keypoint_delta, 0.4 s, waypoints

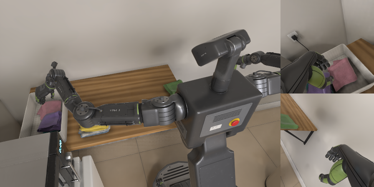R 537 862 1067, -16 97 17, -64 -23 73, 53, tips 15 13 125, 21 81 125, 4 80 125, -12 81 122, -28 83 110. L -551 810 801, -8 97 22, 97 3 23, 29, tips 15 -25 124, 21 -69 125, 4 -69 125, -12 -70 122, -28 -71 109. Base. Camera 1863, -2 71 71, 100 3 0

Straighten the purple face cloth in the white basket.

R500500500497499503503501496t500500500m500500500r499499501l500500500 L496503498502499502493498499t500500500i500500501m500500501r500499500l500500500 B500500500
